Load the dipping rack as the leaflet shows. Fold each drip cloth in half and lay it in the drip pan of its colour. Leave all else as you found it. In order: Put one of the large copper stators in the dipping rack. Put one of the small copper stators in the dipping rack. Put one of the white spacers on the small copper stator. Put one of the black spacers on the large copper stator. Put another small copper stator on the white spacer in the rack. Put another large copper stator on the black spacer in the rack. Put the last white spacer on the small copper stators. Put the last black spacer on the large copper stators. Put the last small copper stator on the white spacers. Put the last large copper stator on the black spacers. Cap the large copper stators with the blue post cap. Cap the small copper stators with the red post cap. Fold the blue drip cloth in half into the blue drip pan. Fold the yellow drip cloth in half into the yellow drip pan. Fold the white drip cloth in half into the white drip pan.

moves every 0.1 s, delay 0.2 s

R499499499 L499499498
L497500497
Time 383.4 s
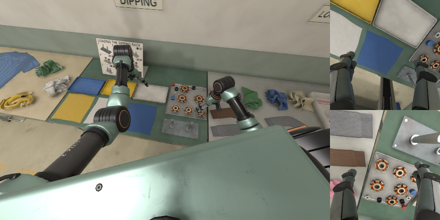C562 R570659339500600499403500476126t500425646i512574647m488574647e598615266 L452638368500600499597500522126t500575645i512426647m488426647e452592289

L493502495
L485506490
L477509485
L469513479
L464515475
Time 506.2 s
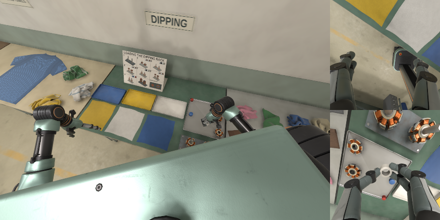C561 R569675317500600500402500479017t500483645i512517646m488516647e601614243 L380660302500600499597500522126t500575645i512426647m488426647e393613224

R465498464499498500500
R466499465
R470502469500499500500
R477506476
R485509484
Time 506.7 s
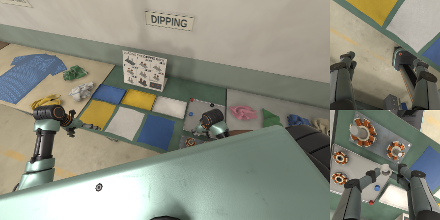C561 R551674300500600499403499476017t500483645i512517646m488516647e573622222 L380660302500600499597500522126t500575645i512426647m488426647e393613224

R494510493 L501499500
R500509497
hold
hold
hold
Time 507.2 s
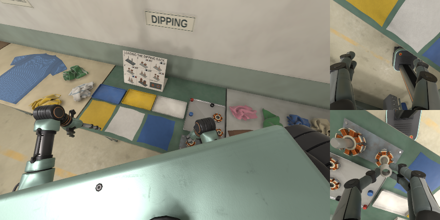C561 R545678294500600499403500476017t500483645i512517646m488516647e563621216 L380661302500600499597500522126t500575645i512426647m488426647e393613225

hold
R501500499
R502501499
R503503499
R502503499
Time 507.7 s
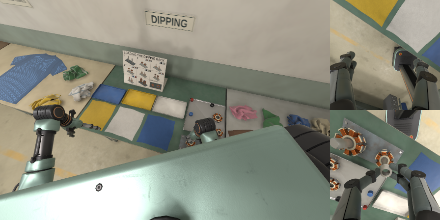C561 R546678294500600499403500476017t500483645i512517646m488516647e563621217 L380660302500600499597500522126t500575645i512426647m488426647e393613225

R501503499
R500503499
R500503499t500510497m500489496
R500504499
R501504499
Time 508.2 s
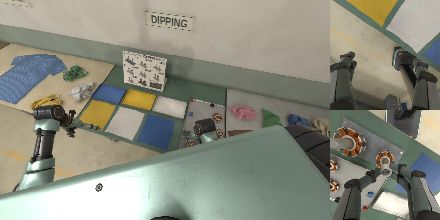C561 R546680294500600499403500476017t500483645i512517646m488516647e563621216 L380660302500600499597500522126t500575645i512426647m488426647e393613225

R501505499
R501505499
R500505499
R500505499
R500505498
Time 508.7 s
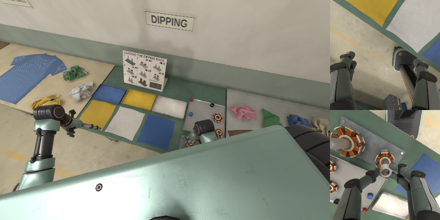C561 R546683294500600499403500476017t500482646i512517646m488516647e563621216 L380660302500600499597500522126t500575645i512426647m488426647e393613225

R500505498
R500505499
R500506499
R500506499
R500506499
